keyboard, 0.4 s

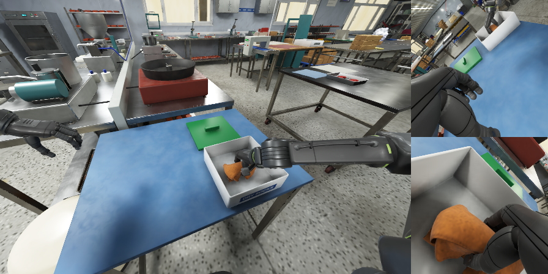R 136 439 329, 0 100 0, -35 0 94, 18, tips 13 20 105, 18 50 106, 4 50 106, -11 44 103, -24 45 92. L -426 296 292, 13 99 5, -91 14 -38, 55, tips 13 -5 105, 18 -73 105, 3 -73 105, -11 -73 102, -23 -75 92. Base. Camera 1258, 0 64 77, 100 0 0

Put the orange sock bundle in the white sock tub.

R> z50 thumb 0 -27 -1 index -1 30 -1 middle 0 25 0 ring 0 34 -1 little 1 28 0
